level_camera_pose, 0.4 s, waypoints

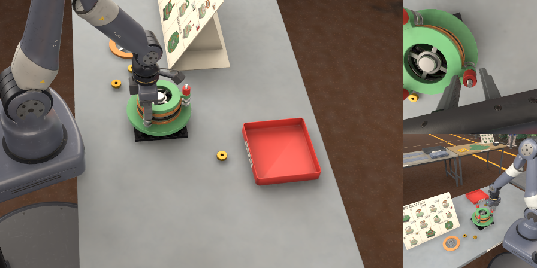R -79 1352 1204, 1 100 0, 15 0 -99, 35. Base. Camera 2277, 4 77 64, 100 -5 0
R480838551501600500515500401035 B500500500

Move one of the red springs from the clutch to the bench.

R480838551501600500515500401002
